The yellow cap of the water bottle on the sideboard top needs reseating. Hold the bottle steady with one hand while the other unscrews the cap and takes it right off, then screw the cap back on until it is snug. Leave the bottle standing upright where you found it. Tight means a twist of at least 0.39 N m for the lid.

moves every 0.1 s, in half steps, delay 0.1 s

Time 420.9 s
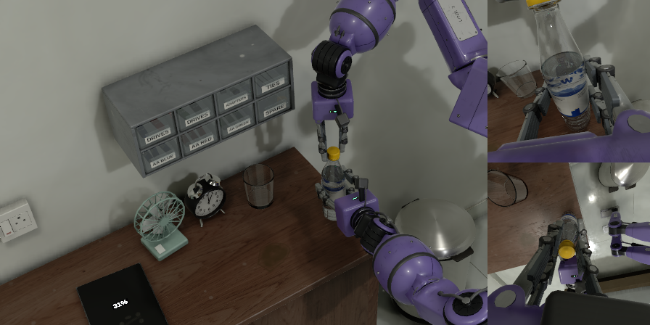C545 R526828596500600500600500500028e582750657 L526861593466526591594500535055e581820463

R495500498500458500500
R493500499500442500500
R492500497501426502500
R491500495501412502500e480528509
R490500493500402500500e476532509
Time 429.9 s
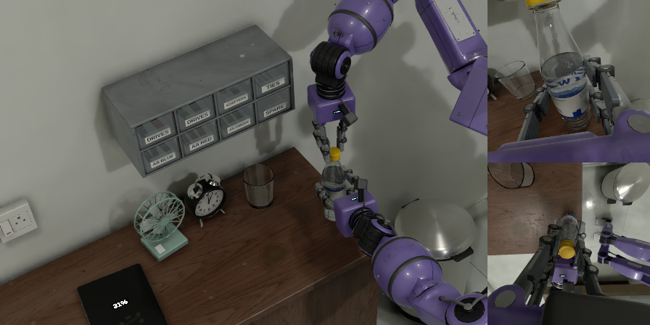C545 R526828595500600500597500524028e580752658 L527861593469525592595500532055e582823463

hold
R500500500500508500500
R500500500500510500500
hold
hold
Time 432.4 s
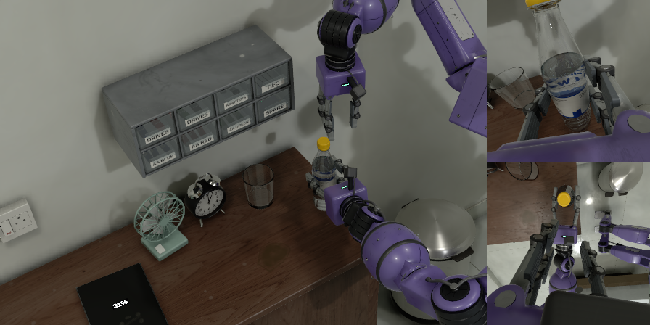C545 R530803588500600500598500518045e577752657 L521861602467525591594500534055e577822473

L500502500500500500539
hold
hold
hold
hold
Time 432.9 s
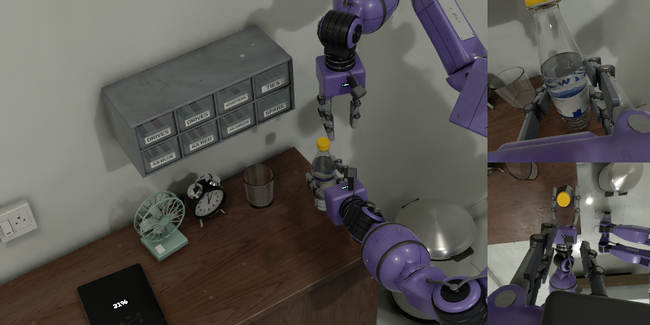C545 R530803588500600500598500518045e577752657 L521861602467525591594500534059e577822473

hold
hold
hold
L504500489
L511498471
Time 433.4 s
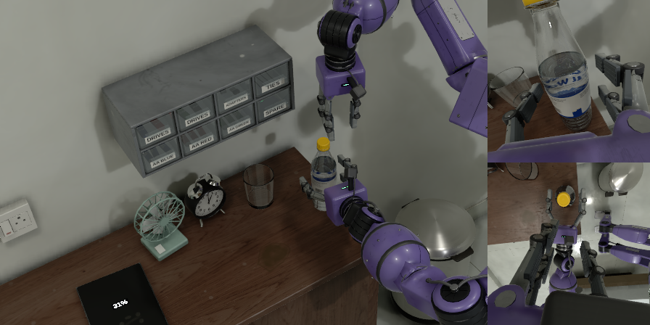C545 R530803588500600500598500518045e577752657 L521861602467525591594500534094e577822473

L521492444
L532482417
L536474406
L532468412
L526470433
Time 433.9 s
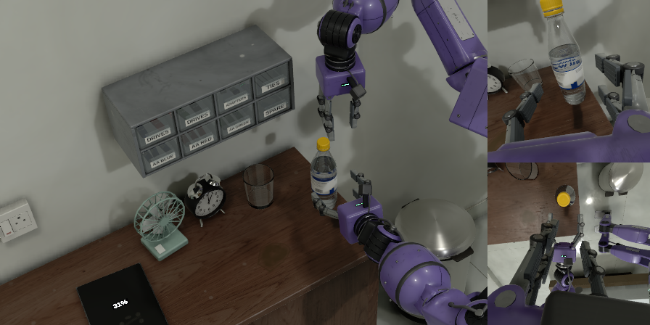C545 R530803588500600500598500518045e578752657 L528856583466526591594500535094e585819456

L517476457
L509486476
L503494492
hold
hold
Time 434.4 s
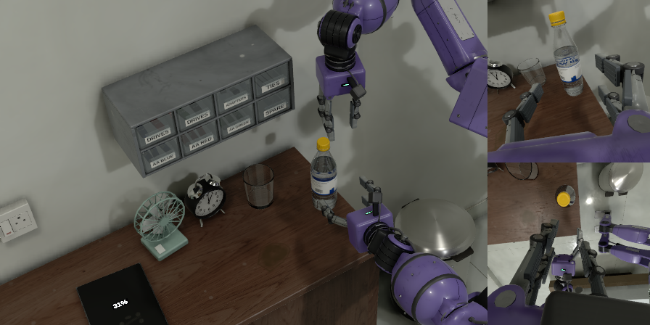C545 R530803588500600500598500518045e577752657 L532852574467525591594500534094e592816446

L500500500
hold
hold
hold
hold
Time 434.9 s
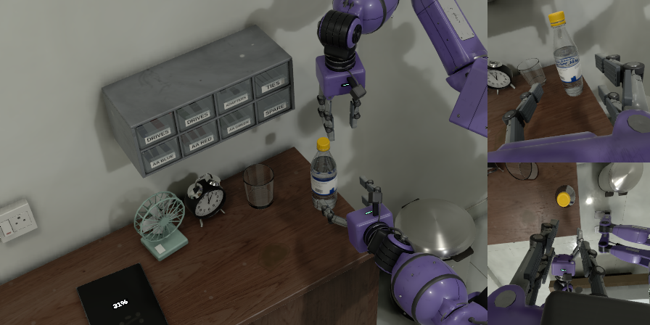C545 R530803588500600500598500518045e577752657 L532852574467525591594500534094e592817446

hold
hold
hold
hold
hold
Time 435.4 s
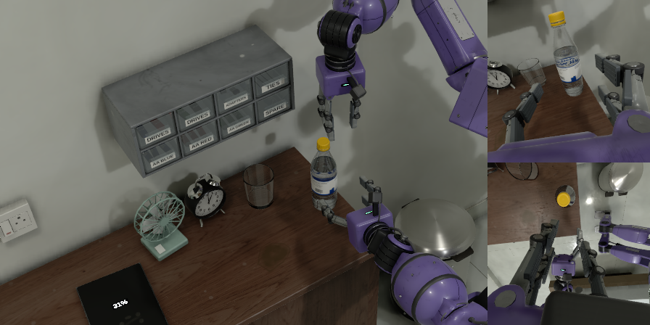C545 R530803588500600500598500518045e577752657 L532852574467525591594500534094e592817446

done
